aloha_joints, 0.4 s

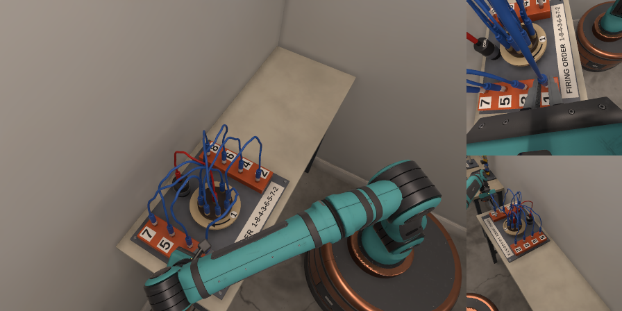R joints -31 23 80 -28 107 -45, 726 284 124, -17 -62 -76, -97 26 0, 15. Camera 625 523 1014, 8 -53 -84, -98 -17 2
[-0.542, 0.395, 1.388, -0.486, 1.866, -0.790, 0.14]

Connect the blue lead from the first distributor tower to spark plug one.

[-0.541, 0.394, 1.398, -0.483, 1.854, -0.784, 0.00]
